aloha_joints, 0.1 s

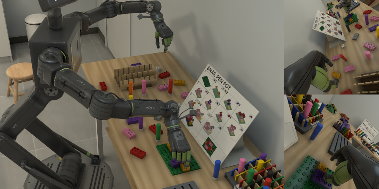R joints 80 42 -99 70 43 -82 106, 607 -411 48, 5 -13 -99, 39 -91 14, 28, tips 16 17 125, 15 75 125, 6 44 74, -10 40 66, -21 39 60. L joints 82 65 -69 96 101 -70 -20, 503 280 222, -1 0 -100, -64 77 1, 26, tips 15 -18 124, 15 -75 125, 6 -44 74, -10 -40 66, -21 -39 59. Torso joints 364. Base. Camera 494 -1612 1143, -4 84 -54, 100 6 2
[1.428, 1.128, -1.196, 1.679, 1.758, -1.219, -0.356, 0.28, 0.015, -0.018, 0.124, 0.015, -0.075, 0.125, 0.006, -0.044, 0.074, -0.010, -0.040, 0.066, -0.021, -0.039, 0.059, 1.397, 0.728, -1.722, 1.221, 0.752, -1.436, 1.850, 0.29, 0.016, 0.017, 0.125, 0.015, 0.075, 0.125, 0.006, 0.044, 0.074, -0.010, 0.040, 0.066, -0.021, 0.039, 0.060, 0.364, 0.000, 0.000, 0.000]

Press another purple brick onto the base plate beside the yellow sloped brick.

[1.428, 1.134, -1.195, 1.685, 1.758, -1.219, -0.354, 0.28, 0.015, -0.018, 0.124, 0.015, -0.075, 0.125, 0.006, -0.044, 0.074, -0.010, -0.040, 0.065, -0.021, -0.039, 0.059, 1.408, 0.735, -1.719, 1.241, 0.748, -1.456, 1.850, 0.29, 0.015, 0.018, 0.125, 0.015, 0.075, 0.125, 0.006, 0.043, 0.073, -0.010, 0.040, 0.066, -0.021, 0.039, 0.059, 0.364, 0.000, 0.000, 0.000]
